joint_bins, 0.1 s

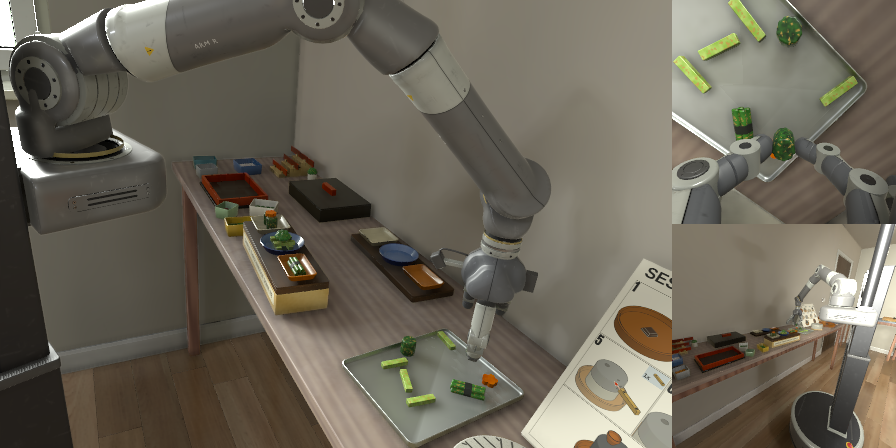R joints 59 62 18 75 -37 54 -72, 505 -489 71, 0 0 -100, 92 40 0, 20, tips 0 -23 176, 30 114 165, 0 20 178, -30 118 163. Torso joints 913. Base. Camera -198 -781 580, 67 62 -40, 70 -70 9

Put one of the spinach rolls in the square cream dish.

128 127 128 129 128 128 127 9 128 128 128 128 128 128 128 128 128 128 128 128 128 128 128 128
